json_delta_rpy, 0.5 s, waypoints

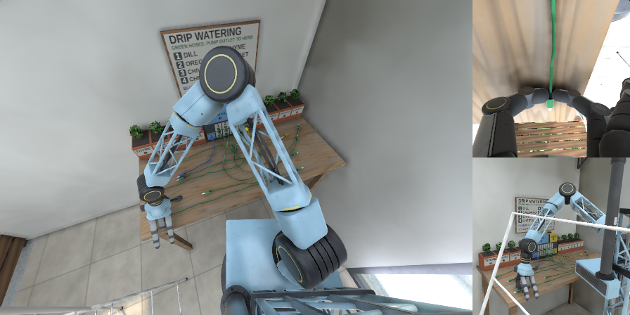R 245 554 804, -12 16 -98, -94 -32 6, 5, tips 0 -16 157, 30 125 156, 0 11 160, -30 124 157. Base. Head -2 54. Camera 13 201 1606, 59 -2 -81, -3 -100 0

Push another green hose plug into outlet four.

{"arm": {"position": {"x": -1.1, "y": -0.7, "z": -3.5}, "rotation": {"roll": -0.1, "pitch": 0.3, "yaw": -0.1}, "grip": 0.00, "thumb": {"thumb_x": 0.0, "thumb_y": 8.3, "thumb_z": -3.4}, "index": {"index_x": 0.0, "index_y": -12.8, "index_z": 10.2}, "middle": {"middle_x": 0.0, "middle_y": -14.4, "middle_z": -8.4}, "ring": {"ring_x": 0.0, "ring_y": -12.3, "ring_z": 9.7}}}
